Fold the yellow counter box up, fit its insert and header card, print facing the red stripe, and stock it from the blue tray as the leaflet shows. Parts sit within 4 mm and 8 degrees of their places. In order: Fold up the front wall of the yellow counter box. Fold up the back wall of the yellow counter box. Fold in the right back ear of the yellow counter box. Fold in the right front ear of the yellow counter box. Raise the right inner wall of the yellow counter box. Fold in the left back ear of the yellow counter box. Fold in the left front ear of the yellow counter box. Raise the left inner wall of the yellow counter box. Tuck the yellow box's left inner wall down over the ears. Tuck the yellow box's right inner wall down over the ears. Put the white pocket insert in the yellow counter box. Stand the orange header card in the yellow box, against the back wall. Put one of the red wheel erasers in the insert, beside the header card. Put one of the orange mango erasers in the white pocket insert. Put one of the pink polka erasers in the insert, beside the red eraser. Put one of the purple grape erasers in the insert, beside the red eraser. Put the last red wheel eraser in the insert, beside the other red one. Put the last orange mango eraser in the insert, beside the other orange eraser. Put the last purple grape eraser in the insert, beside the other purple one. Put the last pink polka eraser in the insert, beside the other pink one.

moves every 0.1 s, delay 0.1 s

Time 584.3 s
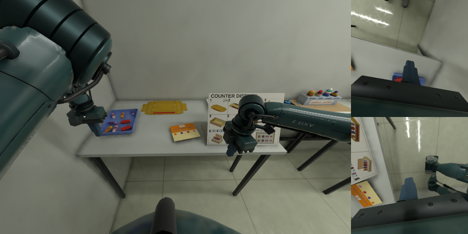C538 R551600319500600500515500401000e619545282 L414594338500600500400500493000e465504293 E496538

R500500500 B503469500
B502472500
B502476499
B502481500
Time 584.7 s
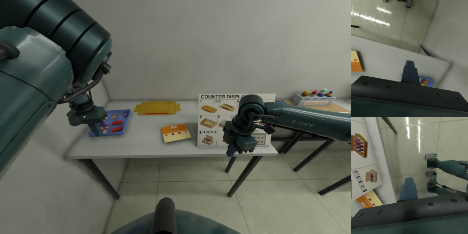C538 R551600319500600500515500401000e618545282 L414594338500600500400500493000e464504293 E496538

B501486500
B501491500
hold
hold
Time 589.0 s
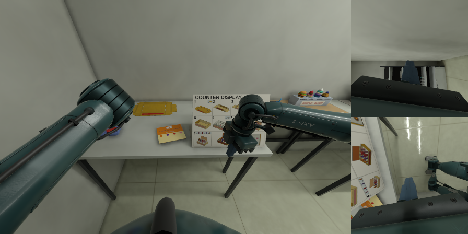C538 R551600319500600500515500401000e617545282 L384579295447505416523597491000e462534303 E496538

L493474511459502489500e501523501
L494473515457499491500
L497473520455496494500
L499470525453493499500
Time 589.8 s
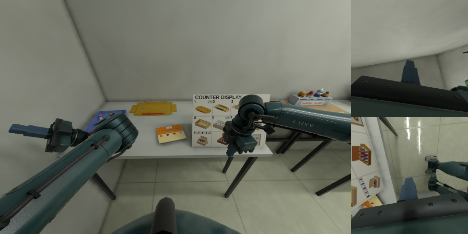C538 R551600319500600500515500401000e616545281 L381554312456419461541521411000e459556303 E496538

L513475526477521534500e486540490
L518480525477525531500e488537488
L523486526476527529500e487535486
L530494528474528527500e487534484
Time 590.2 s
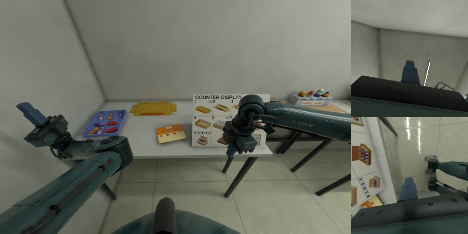C538 R551600319500600500515500401000e617545281 L388542325505400506505495400000e452577297 E496538

L536502530471528524500e488533482
L540511530470526522500e488532480
L543519528469524522500e487532478
L544527525469521521500e485530477
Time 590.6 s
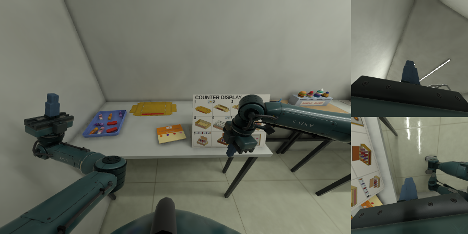C538 R551600319500600500515500401000e616545282 L405545338547419534477451416000e447591289 E496538

L543533521471518520500e483528476
L542539518475516520500e480525476
L541543514478514520500e477523475
L539542510483513520500e475519476
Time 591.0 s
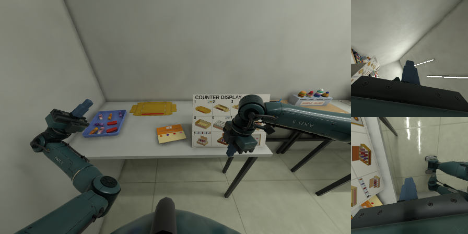C538 R551600319500600500515500401000e617545282 L424559347578455544479416450000e439601279 E496538

L537536506488512520500e474513480
L536526504494511520500e473507486
L536511503500510519500e473501493
L536495502505510518500e473495500
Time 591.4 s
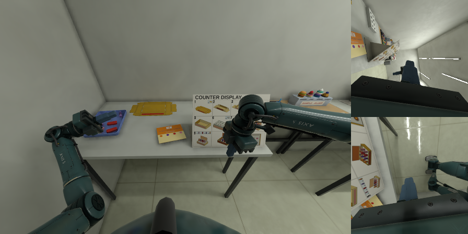C538 R551600319500600500515500401000e617545282 L440574349593486533499406465000e428605272 E496538

L537480501510510517500e473488508
L538470498514511516500e473483513
L540466494516511516500e474479515
L541467490517511515500e475476516
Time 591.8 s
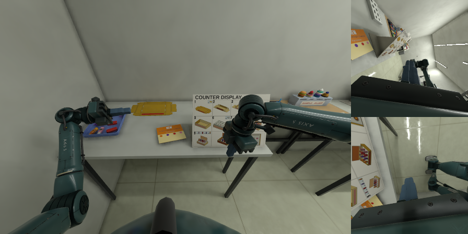C538 R551600319500600500515500401000e617545282 L457566348598507517515414451000e417598277 E496538

L539471486516512513500e476475515
L537478483514512512500e476474513
L535486481512511512500e476474511
L531494479511511511500e478474509
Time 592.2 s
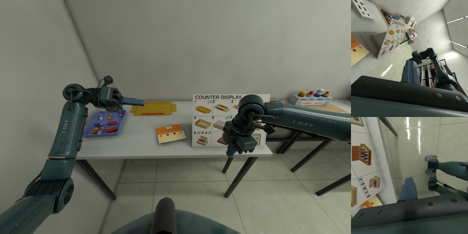C538 R551600319500600500515500401000e617545282 L472557343597522505520428433000e409591281 E496538

L527500477509511511500e478474506
L523505477507510510500e479474504
L518511477505509510500e480475503
L514515477504508510500e480476501
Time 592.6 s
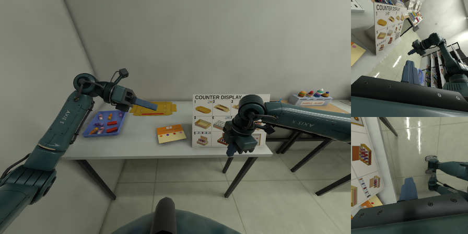C538 R551600319500600500515500401000e617545282 L484559332591540493519442421000e398578284 E496538

L510518478502508509500e481476500
L506520479501507508500e482476498
L502522480499506508500e483478496
L499524481498504508500e484479495
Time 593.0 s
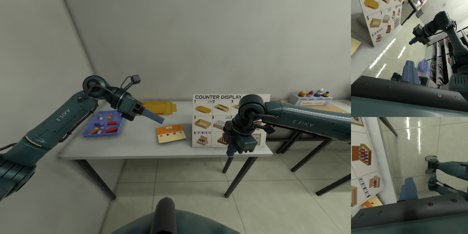C538 R551600319500600500515500401000e616545282 L488568322584552485518446418000e391567284 E496538

L497525482498504507500e486482495
L495524482499504507500e487481495
L495523484499504507500e490481497
L496523485500504508500e493482499
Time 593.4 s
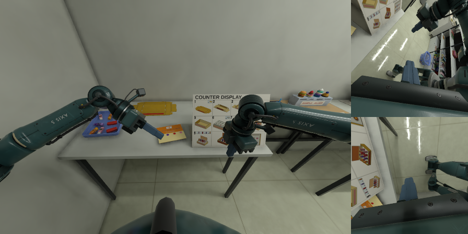C538 R551600319500600500515500401000e617545282 L486578314577560479519446418000e385559282 E496538

L496524487502506508500e496484501
L497523490503507509500e501485505
L498522492505508510500e504484508
L499521494507510511500e506483510
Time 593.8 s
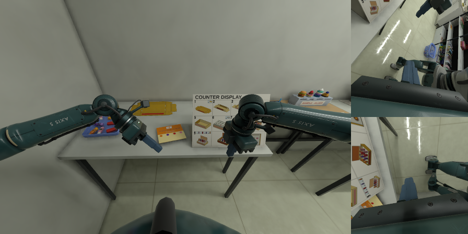C538 R551600319500600500515500401000e617545282 L485588309567570474518451415000e385553283 E496538

L498521496509511511500e510484512
L497520499510512512500e510482512
L496518501510512512500e513483513
L496516503510512513500e515481514
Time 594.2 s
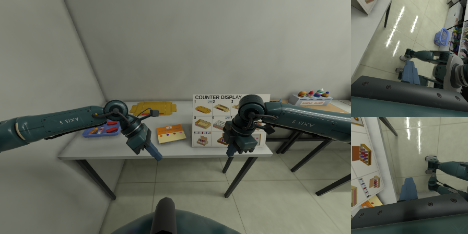C538 R551600319500600500515500401000e617545282 L484596308552581474511463408000e388548287 E496538

L494515505511513513500e516481513
L493513507511513512500e515481511
L493511509510512512500e514484510
L493509510510510512500e514485509
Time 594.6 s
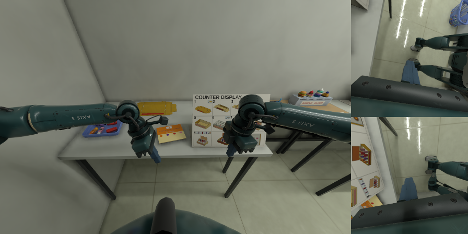C538 R551599319500600500515500401000e617545282 L481603310530594481497481402000e396538294 E496538

L492507510509510511500e515482508
L492506509508509510500e512485506
L492504510508508509500e511488505
L493502509507507508500e510489504
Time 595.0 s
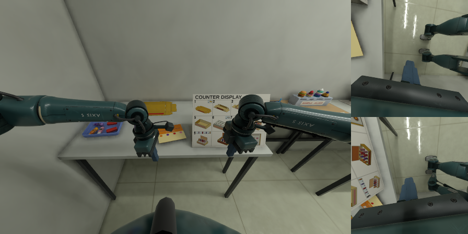C538 R551600319500600500515500401000e616545282 L477606314513599490484493402000e402532296 E496538

L494501508506506507500e511490504
L495501507504505506500e509490503
L496501506504504505500
L496501504503503504500
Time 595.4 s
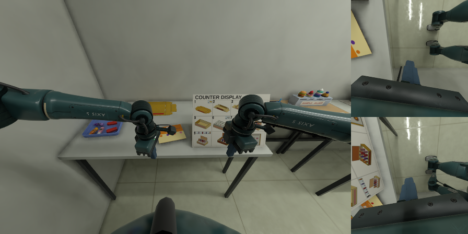C538 R551600319500600500515500401000e616545282 L475607318503600498476498403000e405528298 E496538

L498500503
L499500502501501501500
L500500500
L500500499500500500500
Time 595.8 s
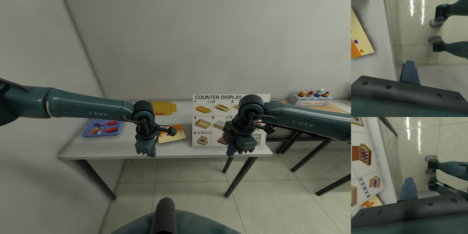C538 R551600319500600500515500401000e617545282 L474607319500600500474500404000e406528298 E496538

hold
L500500500
Re499495501
Re500487501
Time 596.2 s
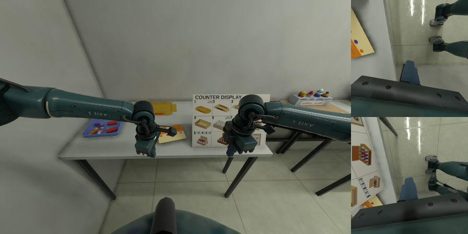C538 R551600319500600500515500401000e617545282 L474607319500600500474500403000e406528298 E496538

Re500481501 Le500501500
Re500478500
Re498478501
Re497477501
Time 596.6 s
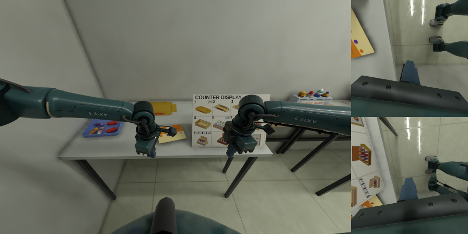C538 R551600319500600500515500401000e616539282 L474607319500600500474500403000e406528298 E496538

Re496477501
Re495477501
Re494476501
Re492474501
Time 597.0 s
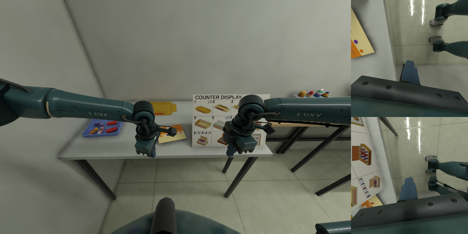C538 R551600319500600500515500401000e615529282 L474607319500600500474500403000e406528298 E496538

R501500499e490475501
Re490474500
Re491478500
hold
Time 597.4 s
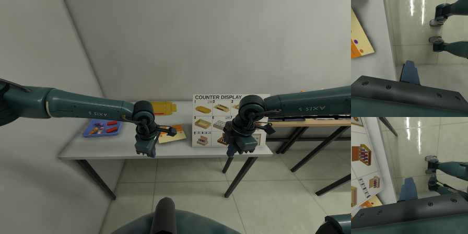C538 R551600319500600500515500401000e610515283 L474607319500600500474500403000e406528298 E496538

hold
R501498501500501501500 L505500500
R508490502500508506500e519514483 L528499501499500500500
R516480504500515512500e534527466 L554497501498500500500
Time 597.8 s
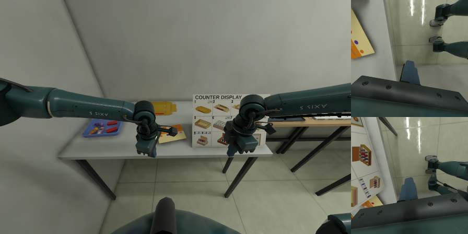C538 R553598319496600501511501401000e614517280 L479607319500600500474500403000e410528300 E496538

R522476505500518515500e536534459 L568497501498500501500
R522475505501518516500e529533459 L569499501498500501500
R521475505501519515500 L567501501498500500500
R519476505501517514500 L566502501
